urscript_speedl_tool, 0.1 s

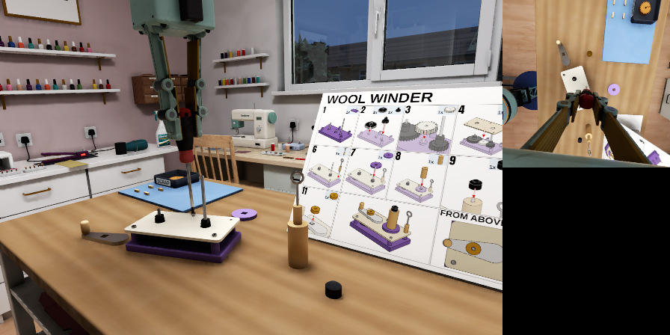R -126 51 598, 0 100 0, 69 0 72, 31. Base. Camera 270, -1 22 98, 100 4 0

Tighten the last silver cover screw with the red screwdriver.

speedl(in_tool([0.006, 0.003, 0.000, 0.02, 0.07, 1.53]), a=5)
rq_move(255)
set_base([0.000, 0.000, 0.00])
